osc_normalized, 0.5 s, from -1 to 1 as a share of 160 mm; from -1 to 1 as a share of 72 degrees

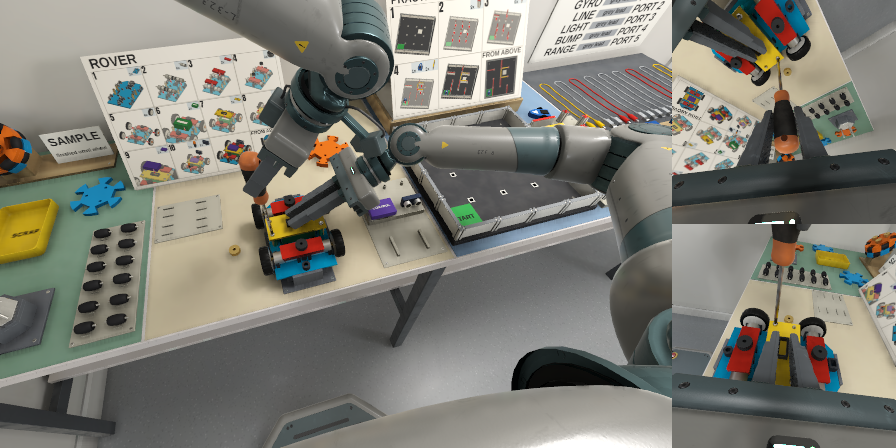R 521 -48 88, -1 87 -50, 100 1 0, 15. L 501 -1 229, 28 49 -82, -87 50 0, 32. Base. Camera 125 -22 587, 58 -16 -80, -27 -96 0

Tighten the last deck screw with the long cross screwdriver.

[0.000, 0.000, 0.000, 0.000, 0.000, 0.000, 1.00, -0.007, 0.003, -0.001, 0.001, 0.002, -0.245, 1.00, 0.000, 0.000, 0.000]
